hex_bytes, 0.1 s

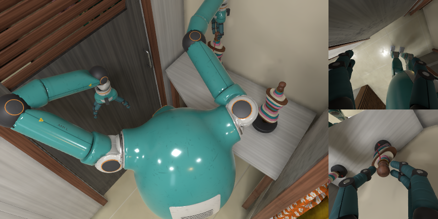R 191 800 988, 0 100 0, -15 0 99, 32, tips 0 -25 145, 12 24 146, -12 24 147. L -323 837 583, -9 100 4, 96 8 28, 126, tips 0 75 145, 12 -74 147, -12 -74 147. Base. Camera 1113, -9 82 56, 99 10 0

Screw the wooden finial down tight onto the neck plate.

7FC80B8007F77F0559BF4800800800800800800800800800800800800800800800000800800800800800800800800800800800800
